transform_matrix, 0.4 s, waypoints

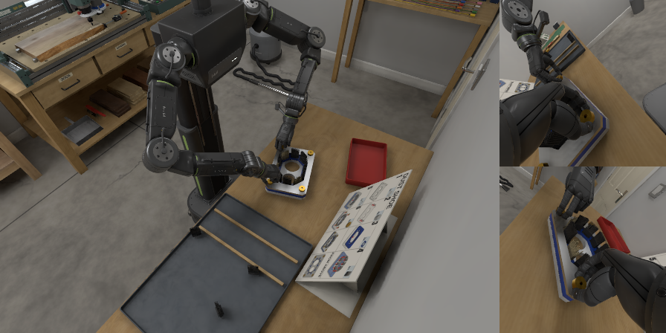R 425 -145 904, 0 -1 -100, 44 90 -1, 16, tips 12 24 104, 21 52 105, 4 54 104, -8 34 51, -18 33 46. L 364 36 904, 0 2 -100, -13 99 2, 16, tips 11 -24 104, 20 -54 105, 5 -53 104, -8 -33 50, -18 -33 46. Base. Camera 823 -736 1873, -41 48 -78, 80 59 -5
right matrix: -0.899 0.439 -0.005 0.425 0.439 0.898 -0.010 -0.145 0.000 -0.011 -1.000 0.904; gripper: 0.016; thumb: 0.012 0.024 0.104; index: 0.021 0.052 0.105; middle: 0.004 0.054 0.104; ring: -0.008 0.034 0.051; little: -0.018 0.033 0.046
left matrix: -0.991 -0.132 -0.002 0.364 -0.132 0.991 0.018 0.036 0.000 0.018 -1.000 0.904; gripper: 0.016; thumb: 0.011 -0.024 0.104; index: 0.020 -0.054 0.105; middle: 0.005 -0.053 0.104; ring: -0.008 -0.033 0.050; little: -0.018 -0.033 0.046
base: 0.000 0.000 0.000

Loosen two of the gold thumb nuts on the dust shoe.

right matrix: -0.946 -0.325 0.003 0.427 -0.325 0.946 0.005 -0.146 -0.005 0.004 -1.000 0.906; gripper: 0.001; thumb: 0.014 0.039 0.099; index: 0.019 0.042 0.101; middle: 0.005 0.047 0.102; ring: -0.008 0.034 0.049; little: -0.018 0.034 0.044
left matrix: -0.591 -0.806 0.003 0.363 -0.806 0.591 -0.002 0.034 0.000 -0.004 -1.000 0.904; gripper: 0.002; thumb: 0.015 -0.040 0.099; index: 0.019 -0.046 0.103; middle: 0.004 -0.047 0.102; ring: -0.008 -0.034 0.048; little: -0.018 -0.034 0.044
